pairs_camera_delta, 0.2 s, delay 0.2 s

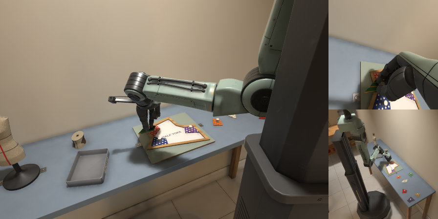R -69 64 829, 4 86 51, 17 -51 84, 4, tips 20 42 148, 31 64 150, 8 68 150, -13 48 77. Base. Camera 552, -5 -86 -51

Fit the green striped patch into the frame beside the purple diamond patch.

position x=+100 y=-4 z=-1 rotation rx=+1.3 ry=+28.4 rz=+15.8 grip=-2 thumb thumb_x=+0 thumb_y=+1 thumb_z=+0 index index_x=+0 index_y=-1 index_z=+0 middle middle_x=+0 middle_y=-1 middle_z=+0 ring ring_x=+0 ring_y=+0 ring_z=+0 | base forward=+0 left=+0 turn_left=+0.0
